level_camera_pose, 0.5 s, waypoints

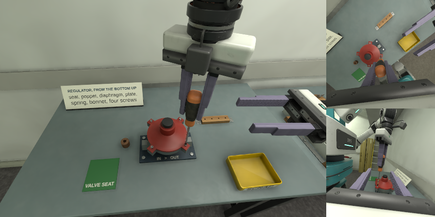R 201 249 224, -100 0 0, 0 0 100, 71. L 66 240 226, 0 100 0, 89 0 -46, 29. Base. Head 0 46. Camera 489, 0 72 70, 100 0 0
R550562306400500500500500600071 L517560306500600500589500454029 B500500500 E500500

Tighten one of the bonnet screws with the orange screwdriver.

L517561307500600500492500400000 E499500
